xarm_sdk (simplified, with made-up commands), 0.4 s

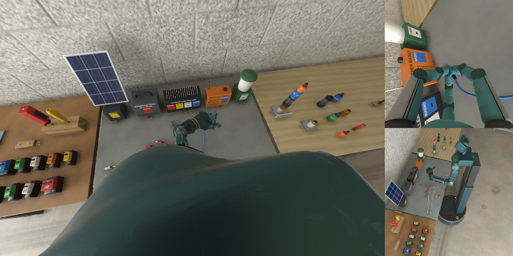R 393 -301 82, 15 -72 -68, -14 67 -73, 5, tips 0 -9 150, 11 6 150, -9 5 151. Base. Head -25 64. Camera 86 -26 786, 39 -18 -90, -42 -91 0
arm.set_servo_cartesian([393.0, -301.1, 82.1, -132.9, -0.1, -168.0])
arm.set_gripper_position(27)
arm.move_thumb(0.0, -9.0, 150.0)
arm.move_index(10.6, 6.1, 150.4)
arm.move_middle(-9.3, 5.4, 150.5)
base.move(0.0, 0.0, 0.0)
head.move(-25.0, 64.2)

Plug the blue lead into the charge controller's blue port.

arm.set_servo_cartesian([428.3, -272.4, 82.1, -133.1, 0.1, -164.1])
arm.set_gripper_position(76)
arm.move_thumb(0.0, -5.8, 148.8)
arm.move_index(-20.4, -0.9, 128.3)
arm.move_middle(22.7, -2.6, 126.5)
base.move(-13.7, 0.5, -4.0)
